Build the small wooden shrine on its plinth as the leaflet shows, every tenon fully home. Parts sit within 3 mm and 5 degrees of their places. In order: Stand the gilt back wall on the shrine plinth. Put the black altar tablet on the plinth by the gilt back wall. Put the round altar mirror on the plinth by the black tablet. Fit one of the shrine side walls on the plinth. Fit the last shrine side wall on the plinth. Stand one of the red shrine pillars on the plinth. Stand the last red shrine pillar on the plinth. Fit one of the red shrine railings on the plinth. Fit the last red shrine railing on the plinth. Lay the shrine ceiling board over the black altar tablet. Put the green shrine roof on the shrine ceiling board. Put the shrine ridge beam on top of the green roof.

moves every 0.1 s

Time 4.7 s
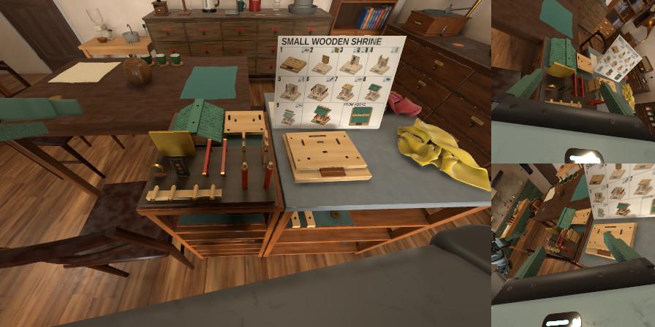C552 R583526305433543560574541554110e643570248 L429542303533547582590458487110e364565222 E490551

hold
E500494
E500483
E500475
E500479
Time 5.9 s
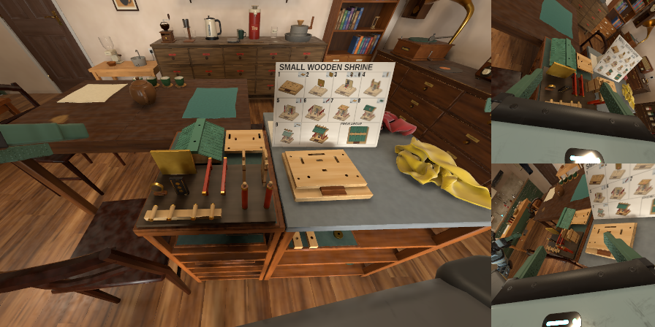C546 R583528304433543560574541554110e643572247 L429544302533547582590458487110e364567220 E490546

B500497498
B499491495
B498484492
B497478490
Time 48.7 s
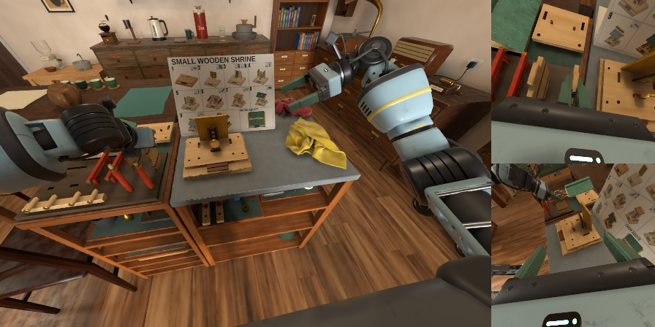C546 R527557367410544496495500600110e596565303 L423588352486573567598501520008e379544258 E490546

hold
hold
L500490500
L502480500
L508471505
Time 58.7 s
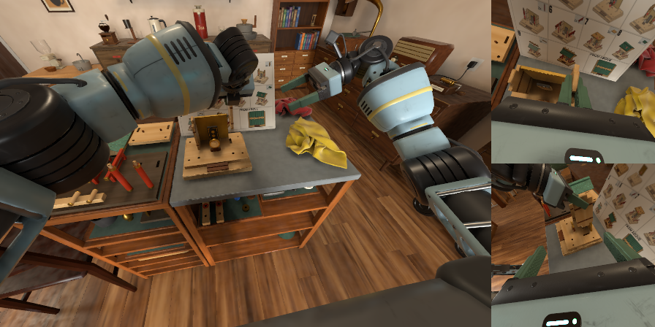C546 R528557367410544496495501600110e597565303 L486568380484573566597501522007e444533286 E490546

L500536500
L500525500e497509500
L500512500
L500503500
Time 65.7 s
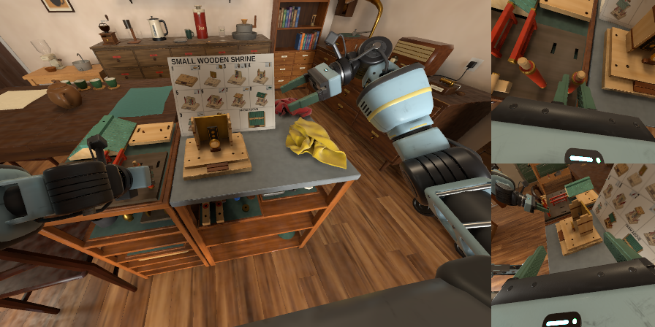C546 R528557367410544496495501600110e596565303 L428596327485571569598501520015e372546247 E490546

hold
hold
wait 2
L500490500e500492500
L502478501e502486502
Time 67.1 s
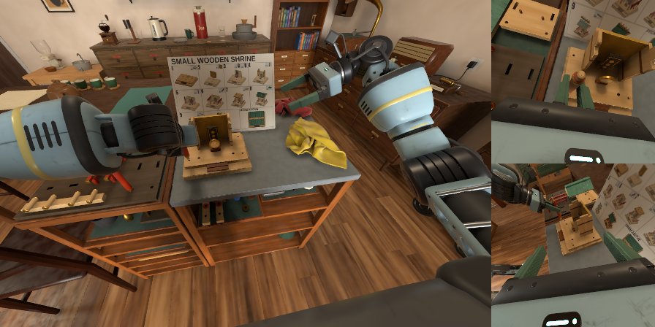C546 R527557367410544496495500600110e596565303 L454584352484571569598501522015e395539272 E490546

L523508521
L511510511500500500500
L503507504
hold
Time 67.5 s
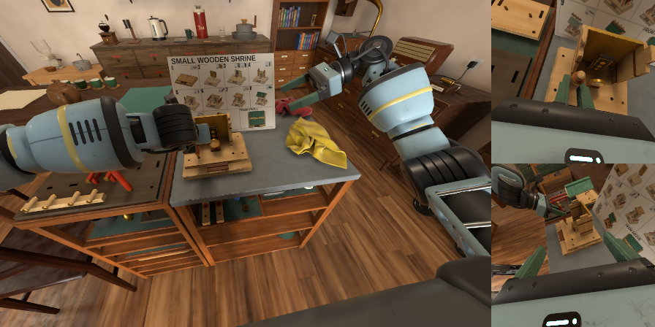C546 R528557367410544496495501600110e597565303 L459587356484571569598501522015e403541277 E490546

hold
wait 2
L500503501
L500506502
L500507501
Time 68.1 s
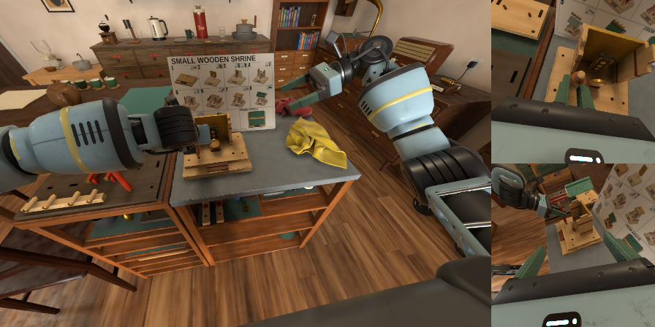C546 R528557367410544496495500600110e596565303 L459588356484571569598501522015e403542277 E490546

L500506500500499499500
L500506500
L500506500500500500500
hold
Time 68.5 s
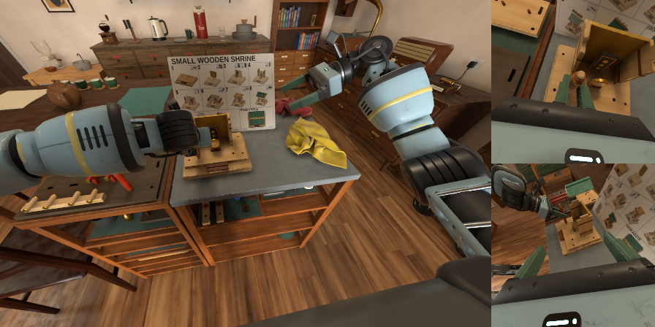C546 R528557367410544496495500600110e596565303 L458590357484571569597501523015e403543277 E490546

hold
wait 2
L500500500
L500502500
L500505500
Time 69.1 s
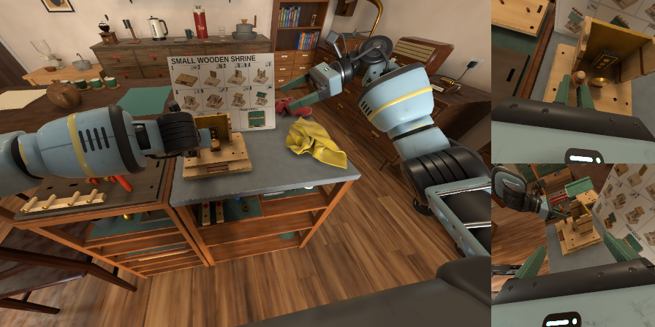C546 R528557367410544496495501600110e596565303 L459591357484571569597501522015e403543277 E490546

L500506500
L500502500
L500501500499500500517
hold
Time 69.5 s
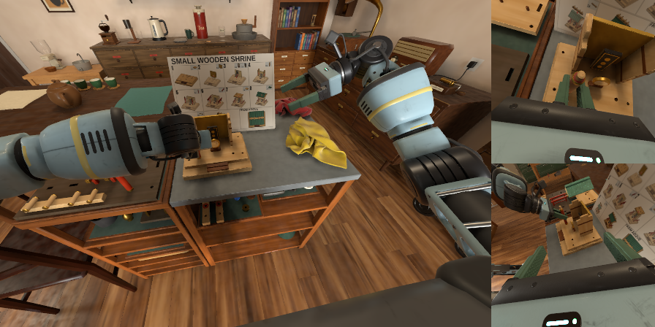C546 R528557367410544496495501600110e596565303 L459592357484571569597501523016e403544277 E490546

L500501500500500500500
hold
L500495495
L502487488
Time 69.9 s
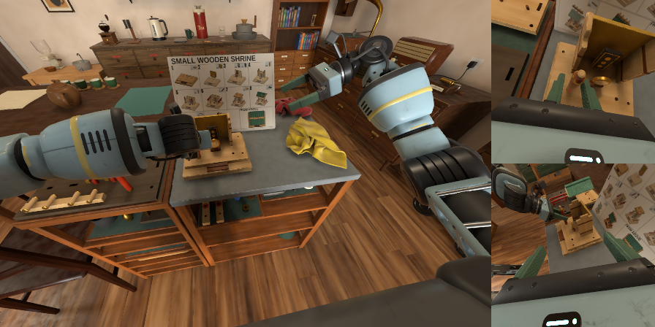C546 R528557367410544496495501600110e596565303 L459592356484571569597501523032e403544277 E490546

L502476480
L500466474e488480492
L492461472500500500505e484476488
L481461474e476478482
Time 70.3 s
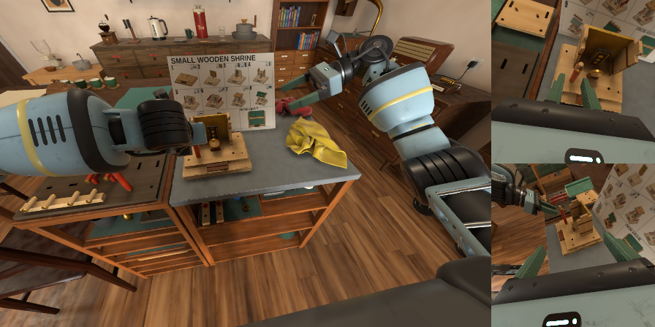C546 R528557367410544496495501600110e596565303 L458578346484571569597500522036e398536274 E490546

L468468475e468483474
L460478474499501500500
L455485473
L454491472
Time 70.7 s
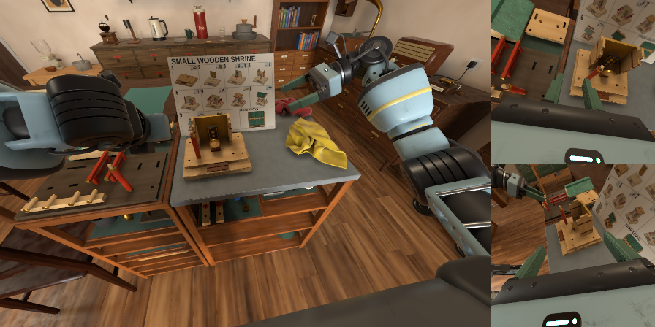C546 R528557367410544496495501600110e596565303 L443568335485571569598500521037e383532260 E490546

L454496472500501501500e464501455
L454501472
L456511474
L462524477
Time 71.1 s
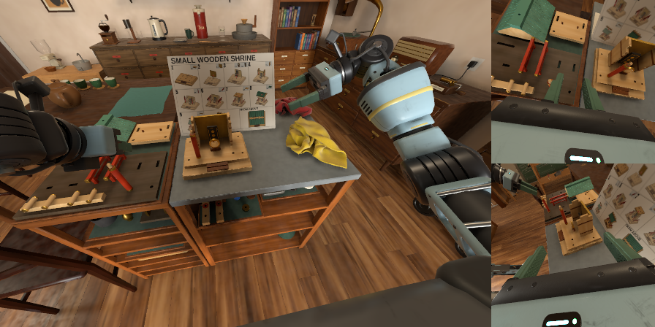C546 R528556367410544496495500600110e596565303 L423568322485571569598501520037e369535240 E490546

L471536483500500500504
L483543490
L492542495500500500497e495514489
L497533498
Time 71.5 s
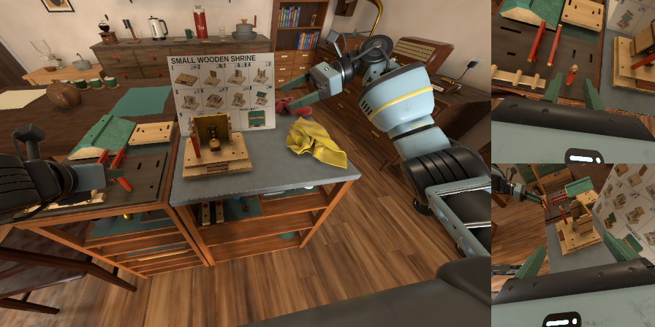C546 R528556367410544496495501600110e597565303 L415585317485570569598501520038e364543230 E490546

L499520499
L500509500
hold
hold
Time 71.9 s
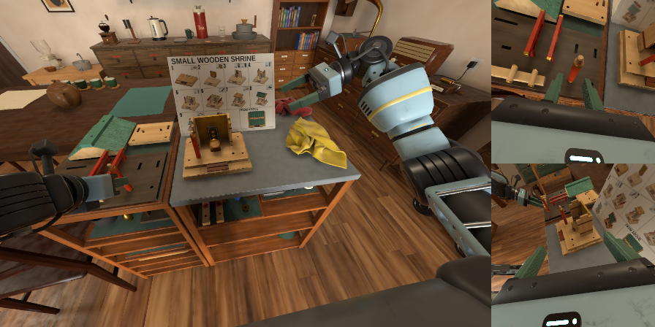C546 R528557367410544496495501600110e596565303 L414590317485570569598501520038e364545230 E490546

hold
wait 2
L499505508499501500500
L497510516
L496512519
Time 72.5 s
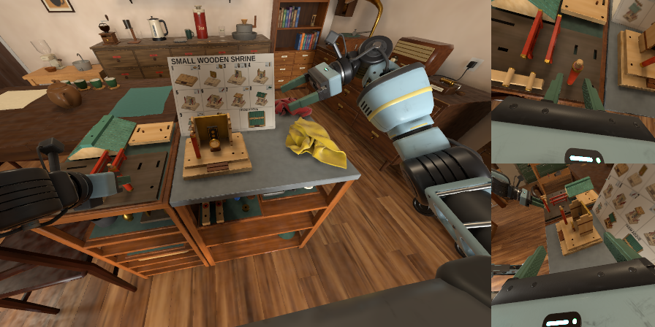C546 R528557367410544496495500600110e596565303 L414592320486571569598501519038e364545232 E490546

L497510516500500499500
L498506509
hold
hold
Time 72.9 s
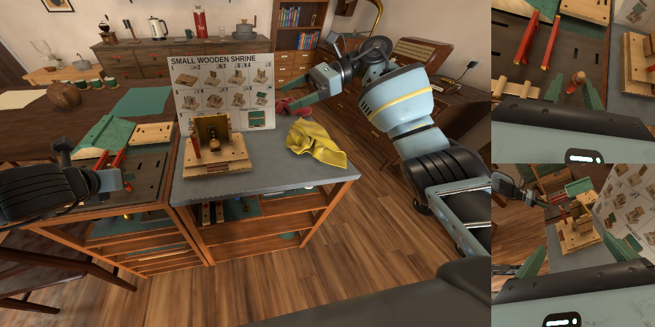C546 R528557367410544496495501600110e596565303 L413595325486571569598500519038e365547234 E490546

L500500500500500500462
hold
hold
hold
hold
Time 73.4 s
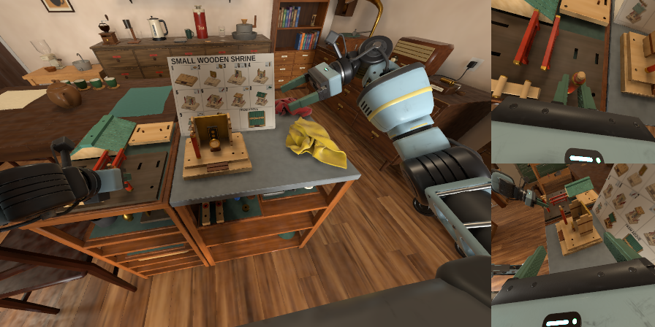C546 R528557367410544496495501600110e596565303 L413595325486571569598500519015e365547234 E490546

hold
hold
hold
L500489499
L501477500
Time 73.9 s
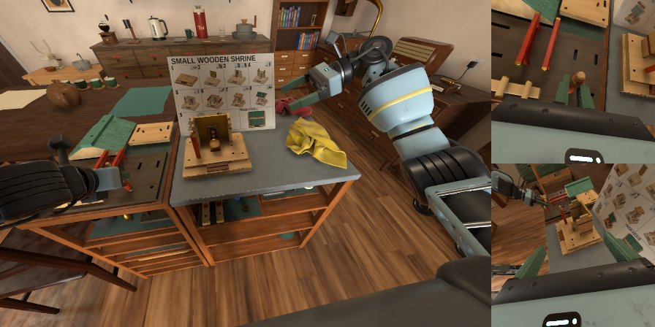C546 R528557367410544496495501600110e597565302 L413592324486571569598500519015e365546233 E490546

L502463501e500483500
L505454502e502478504
L513450507500500501500
L522455511
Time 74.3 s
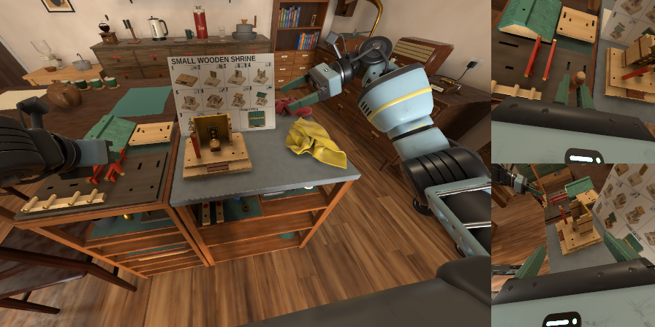C546 R528557367410544496495501600110e597565303 L417573327486571569598501519015e366538236 E490546

L533464517
L541475521500499500500e526481541
L547484524e532483544
L549491524e536488543
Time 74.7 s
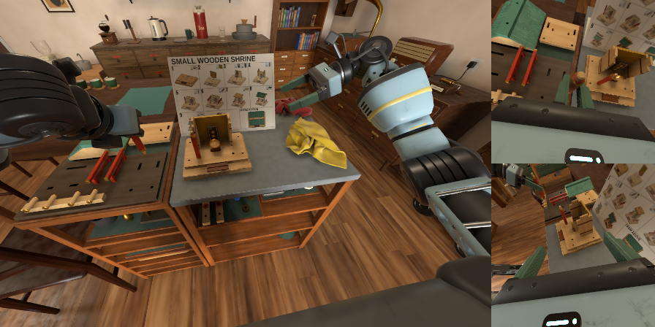C546 R528557367410544496495501600110e596565303 L435563336485571569598501520015e377530253 E490546

L550495524e539492541
L549495525e542493538
L549496525e544492534
L549496525
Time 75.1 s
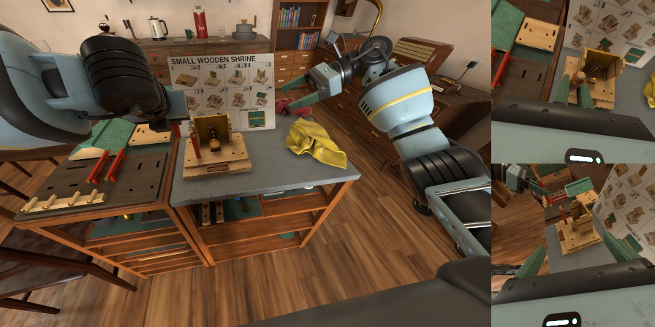C546 R527557367410544496495500600110e597565303 L453562345485571568598501520015e395527270 E490546

L550496524500499500500
L550497524
L548503524
L546512523
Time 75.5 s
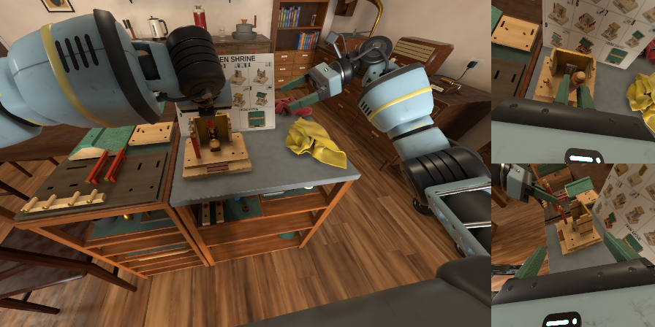C546 R527557367410544496495501600110e596565303 L477562357484572568598501521015e416527281 E490546

L539526520
L530538516
L517546510e517521506
L508547504
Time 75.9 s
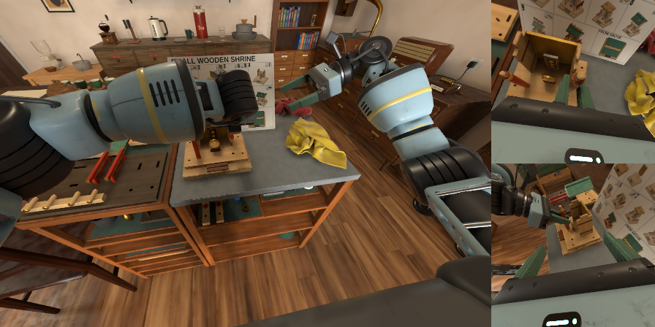C546 R527557367410544496495501600110e596565303 L488578363484571568598501521015e430535286 E490546

L502537501
L500526500500500499500
L499512500
hold
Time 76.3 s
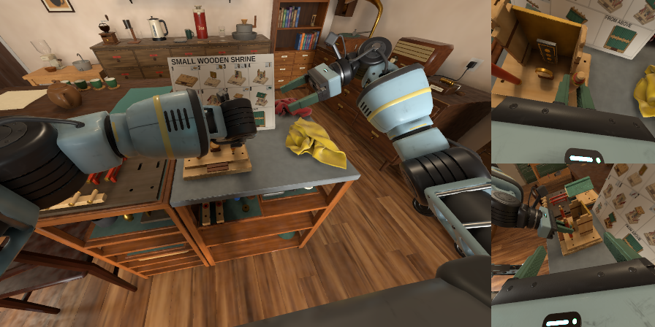C546 R527557367410544496495501600110e596565303 L488588363485571568598501521015e431541286 E490546

hold
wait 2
L499504500
L499507500500500501500
L499509499
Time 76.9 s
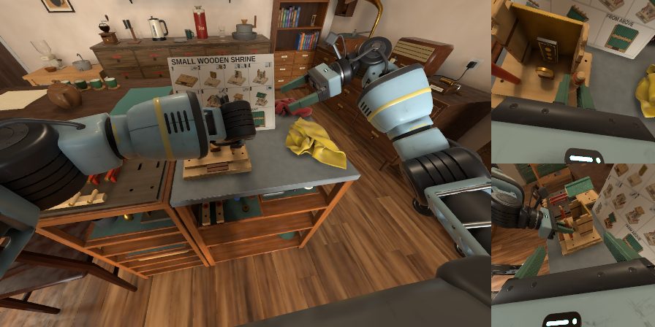C546 R527557367410544496495501600110e596565303 L488589363484571568598501521015e431542286 E490546

L500508499
L500507500
hold
hold
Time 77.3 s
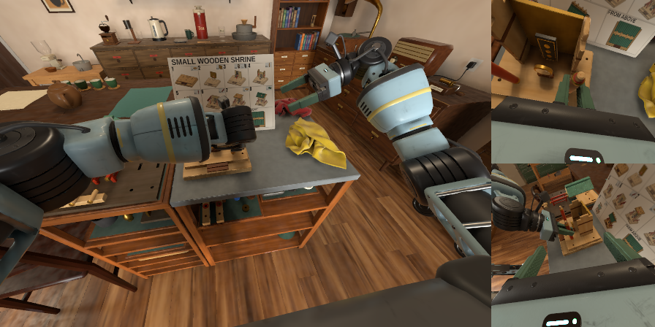C546 R527557367410544496495501600110e596565303 L488591363484571568598501521015e431543287 E490546

L499500500
L499500500
L499503500
L500506500
hold
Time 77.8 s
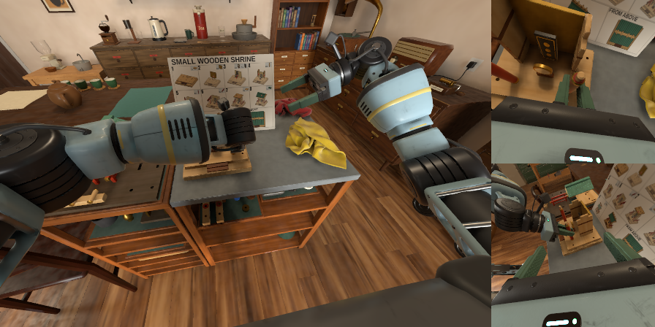C546 R527557367410544496495501600110e596565303 L488592363484571568598501521015e431543287 E490546

L500501500500500500517
hold
hold
hold
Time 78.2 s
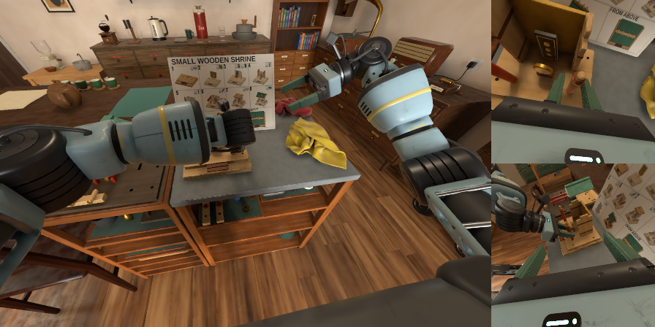C546 R527557367410544496495501600110e596565303 L488593363484571569598501521032e431544286 E490546

L501498499
L502491492
L503482484
L501473474
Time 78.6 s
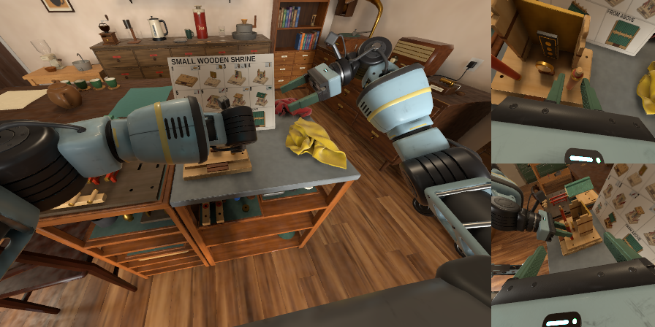C546 R527557367410544496495501600110e596565302 L489589360484571569598501521032e429541286 E490546

L497471467
L480479469
L462491475501500501500e459490488
L451500481e453495484
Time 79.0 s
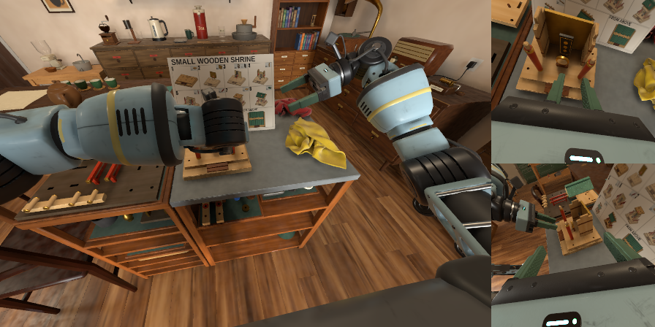C546 R527557367410543496495501600110e596565303 L484580349484571569598501521032e417536283 E490546

L448505484501500500500e451499480
L447508486501500500500
L447508486
L447508486501500501500
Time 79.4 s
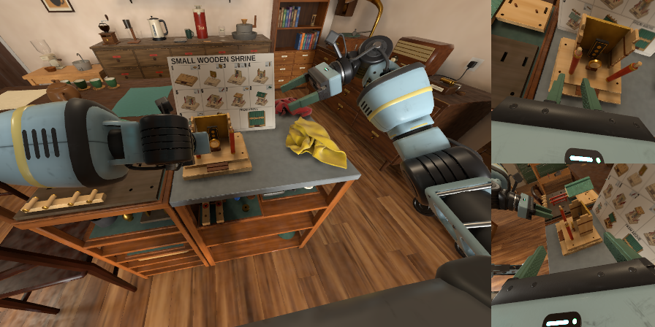C546 R528557367410544496495500600110e596565303 L459582340484569571598501521032e396536273 E490546

L447508487e456503466
L448508487501500500500e459503463
L449506487502500500500e460505459
L448508486e464507457
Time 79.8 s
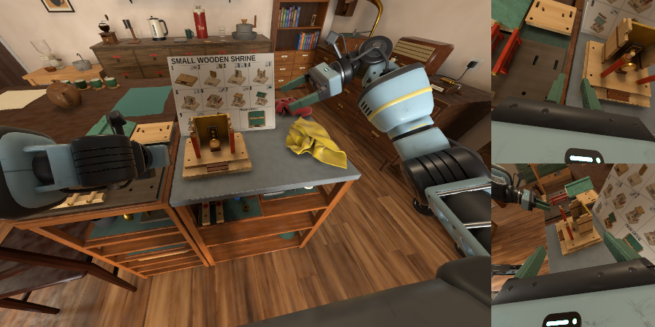C546 R528557367410544495495501600110e596565303 L437585334484567572598501520032e379538257 E490546

L448506487502500500503e466506453
L448508486e470508452
L449507487501500500500e476508453
L450506487501500501496e479507452
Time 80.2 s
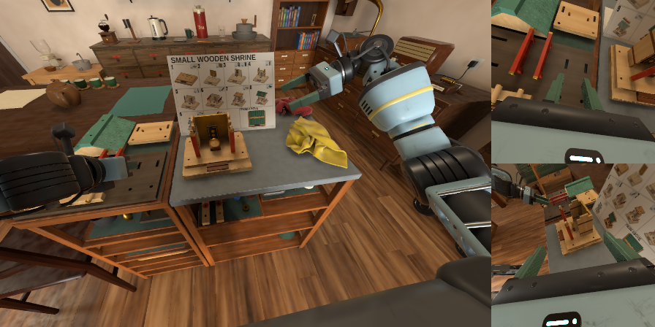C546 R528556367410544496495501600110e597564303 L417587329484566574598501520035e366541236 E490546

L454505488502500501500e484505456
L463506490
L475504494501500500500
L487501497
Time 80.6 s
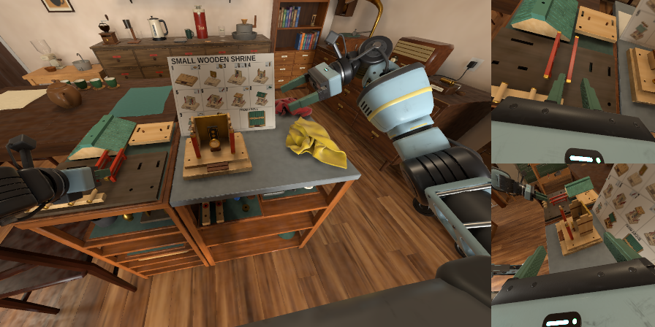C546 R528557367410544496495501600110e597565303 L399590324484564575598501520031e361543221 E490546

hold
hold
hold
B505500500
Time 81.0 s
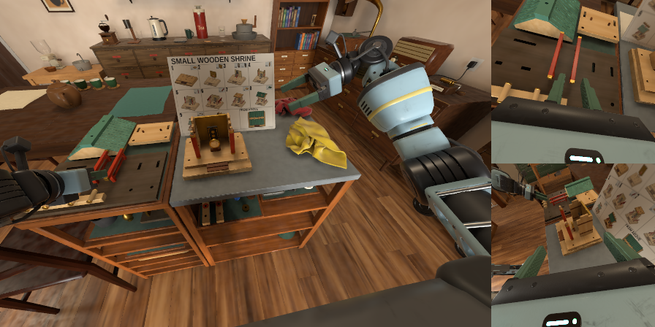C546 R528557367410544496495500600110e596565303 L397590323484564575598501520031e361544220 E490546

B517500500
B530500500
B537499499
B534499499
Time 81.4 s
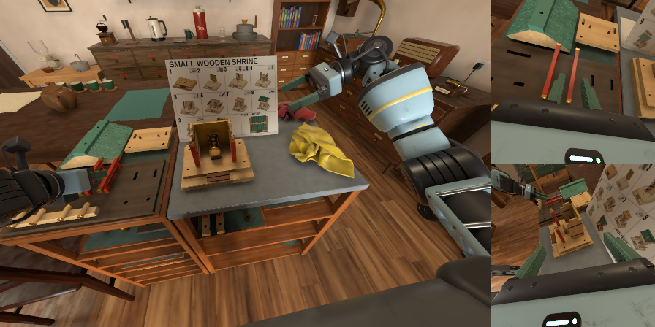C546 R528557367410544496495501600110e597565300 L397591323484564575598501520031e362544217 E490546

B520500500
hold
hold
hold
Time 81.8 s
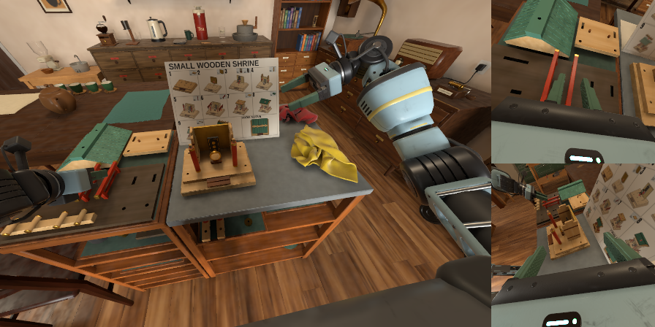C546 R527556367410544496495500600110e596565303 L397590324484564575598501520031e361544221 E490546

hold
hold
hold
hold
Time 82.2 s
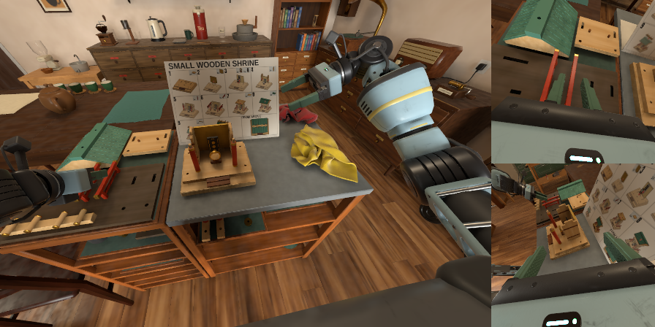C546 R528557367410544496495501600110e597565303 L397590323484564575598501520031e361544220 E490546

L500507501
L500514502
L500519502
L501520501
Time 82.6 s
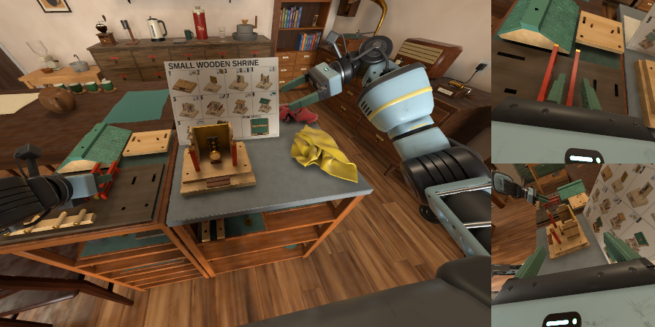C546 R528557367410544496495501600110e596565303 L397596324484564575598501520031e361545221 E490546

L501518500
L500514500499500499500
L500508500
L500502500500500500500
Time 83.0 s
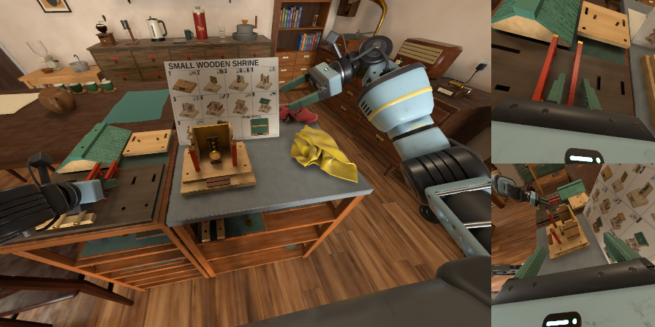C546 R528557367410544496495501600110e596565303 L397601324484565575598501520031e362547222 E490546

hold
hold
L500500500500500500469
hold
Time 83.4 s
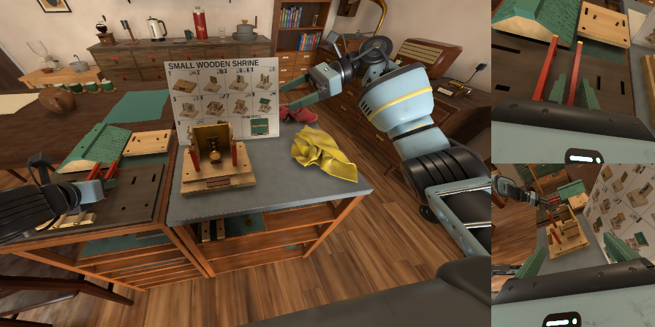C546 R528557367410544496495501600110e596565303 L397601324484565575598501520021e362547222 E490546

hold
hold
hold
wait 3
L500491500
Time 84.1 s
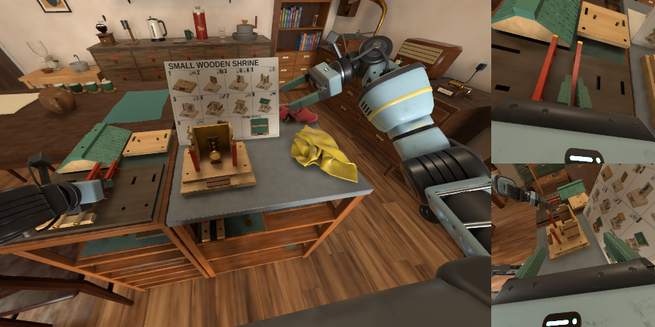C546 R528557367410544496495501600110e596565303 L397601324484565575598501520009e362547222 E490546

L501480500
L508471502
L517469506e503486513
L531478511
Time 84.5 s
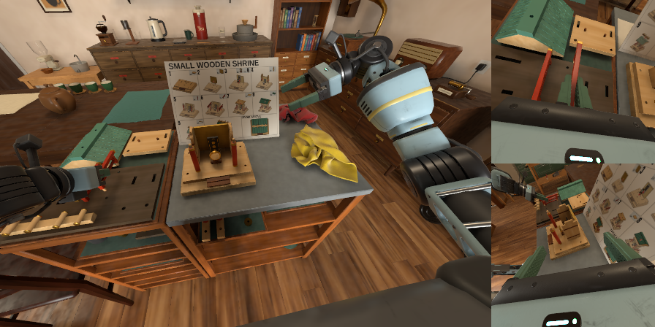C546 R528557367410544496495501600110e597565303 L402589326484564575598501520009e362544224 E490546

L541490514
L547499516
L547502516500499500500e523498548
L547503516e525497546
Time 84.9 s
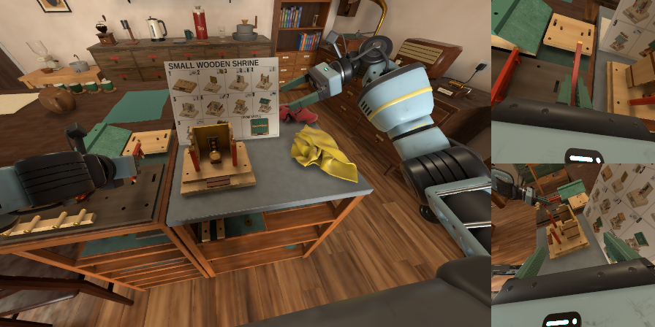C546 R528557367410544496495501600110e597565303 L420588332484565574598501521009e369542243 E490546

L547503516e528499544
L547503516e533501543
L547501515e535501540
L543502514500499500500e534500535
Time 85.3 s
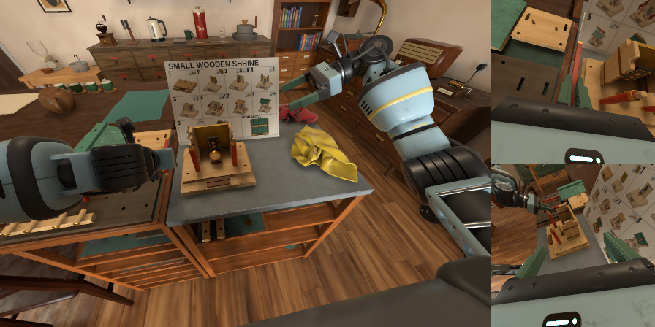C546 R528557367410544496495501600110e596565303 L442589340483565574598501521009e382541261 E490546

L537504512
L524506508
L511509504
L503506501
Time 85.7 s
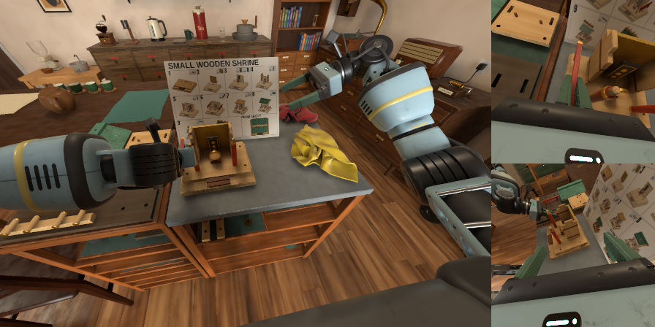C546 R528556367410544496495501600110e596565303 L451592343483565574598501522009e392543269 E490546

hold
hold
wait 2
L502503503501500500500
L503505506
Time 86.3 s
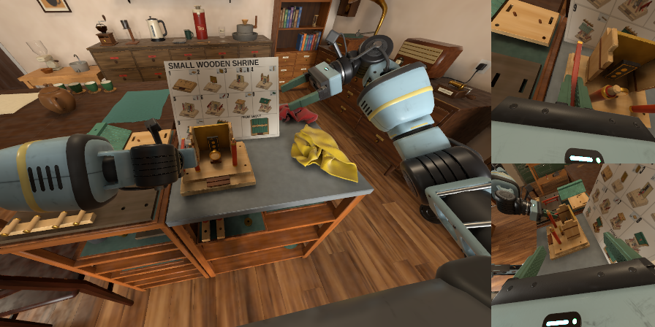C546 R528556367410544496495500600110e597565303 L451593343483564575598501522009e392544270 E490546

L503507505501500500500
L501507502
L500507500
L500508500
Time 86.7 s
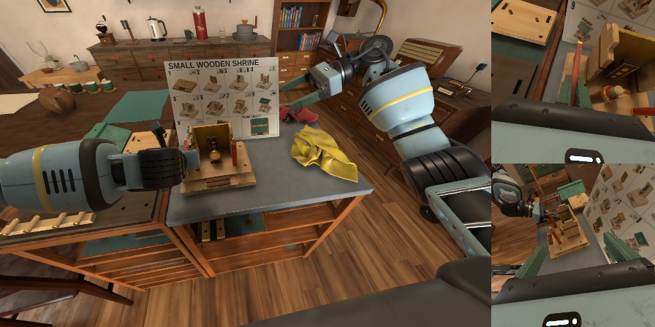C546 R528556367410544496495500600110e596565303 L452595345483563575598501522009e393546271 E490546

hold
hold
hold
L500502499
L500498499
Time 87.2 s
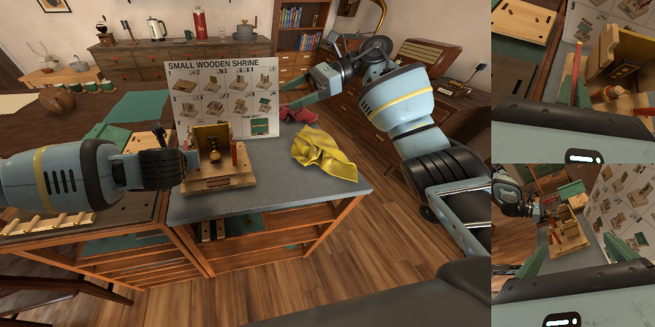C546 R528556367410544496495500600110e596565303 L452595345483563576598500522009e393546271 E490546

L500496499
L499495500
hold
hold
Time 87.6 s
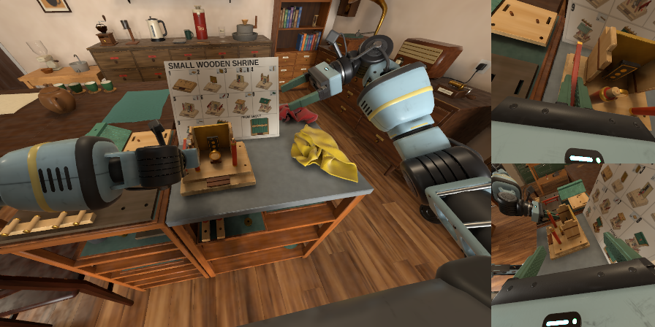C546 R528556367410544496495501600110e597565303 L452593344483564575598501522009e393545270 E490546

hold
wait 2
L500502500
L500505501
L500507501
